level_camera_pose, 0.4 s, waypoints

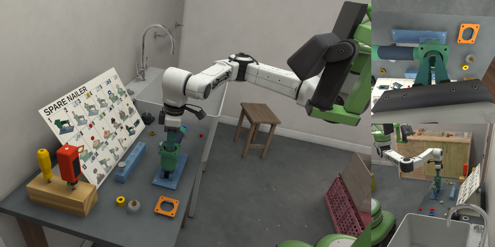R 4 485 657, 0 100 0, -2 0 -100, 14. Base. Camera 657, 6 52 85, 99 -11 0
R501621414500600500498500400014 B500500500

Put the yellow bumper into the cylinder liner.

R501613414500600500498500400014
